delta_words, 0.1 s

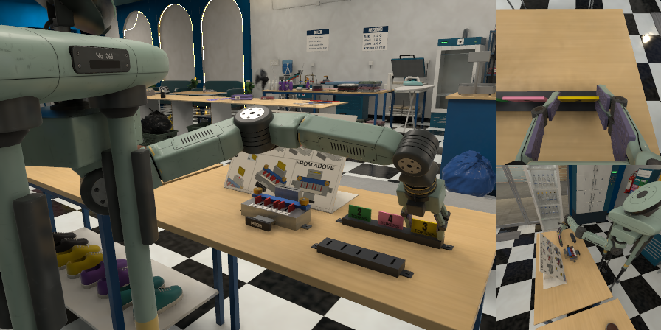R 406 369 803, 36 82 45, 78 0 -63, 59. Base. Camera 415, -1 26 97, 100 3 0

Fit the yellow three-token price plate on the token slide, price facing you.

R up 3 tipaway 0 close 9 B500500500
